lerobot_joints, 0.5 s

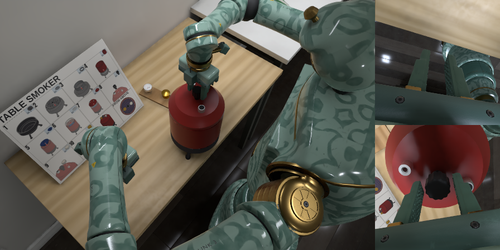R joints 90 17 -74 109 -139 132 146, 381 -27 1112, 0 0 -100, -97 23 0, 42. L joints 116 62 -113 113 128 -100 73, 424 312 1074, -1 1 -100, -12 -99 -1, 22. Torso joints 386. Base. Camera 150 464 1812, 24 -45 -86, -88 -48 1
{"right_j1.pos": 89.5, "right_j2.pos": 17.1, "right_j3.pos": -74.3, "right_j4.pos": 109.1, "right_j5.pos": -139.0, "right_j6.pos": 132.4, "right_j7.pos": 146.0, "right_grip.pos": 38, "left_j1.pos": 115.7, "left_j2.pos": 61.9, "left_j3.pos": -112.9, "left_j4.pos": 112.8, "left_j5.pos": 128.1, "left_j6.pos": -100.1, "left_j7.pos": 72.7, "left_grip.pos": 20, "t1.pos": 386.2, "forward.pos": 0.0, "left.pos": 0.0, "turn_left.pos": 0.0}

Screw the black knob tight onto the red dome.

{"right_j1.pos": 96.4, "right_j2.pos": 18.6, "right_j3.pos": -81.6, "right_j4.pos": 109.3, "right_j5.pos": -127.4, "right_j6.pos": 120.8, "right_j7.pos": 91.0, "right_grip.pos": 38, "left_j1.pos": 115.9, "left_j2.pos": 61.9, "left_j3.pos": -112.8, "left_j4.pos": 112.9, "left_j5.pos": 128.2, "left_j6.pos": -100.2, "left_j7.pos": 72.8, "left_grip.pos": 20, "t1.pos": 385.5, "forward.pos": 0.0, "left.pos": 0.0, "turn_left.pos": 0.0}
